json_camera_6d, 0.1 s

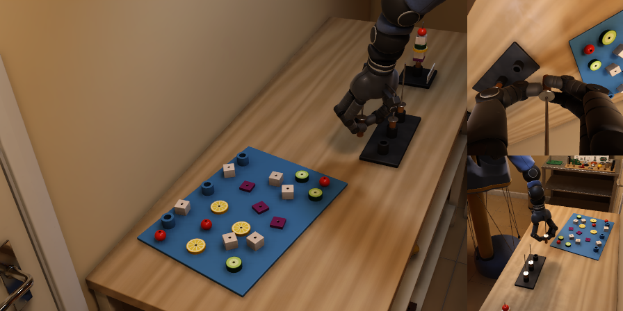R 308 -73 1395, -6 67 74, -95 20 -25, 3, tips 0 -15 158, 15 8 160, -15 13 160. Base. Camera 897, -8 -81 -58
{"arm": {"position": [0.308, -0.073, 1.395], "rotation": [0.320, 0.716, -0.621, -0.946, 0.202, -0.255], "gripper": 0.003, "thumb": [0.000, -0.015, 0.158], "index": [0.015, 0.008, 0.160], "middle": [-0.015, 0.013, 0.160]}, "base": [0.000, 0.000, 0.000]}

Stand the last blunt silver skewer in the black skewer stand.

{"arm": {"position": [0.357, -0.089, 1.408], "rotation": [0.320, 0.716, -0.620, -0.946, 0.205, -0.252], "gripper": 0.000, "thumb": [0.000, -0.013, 0.157], "index": [0.015, 0.008, 0.160], "middle": [-0.015, 0.008, 0.157]}, "base": [0.000, 0.000, 0.000]}
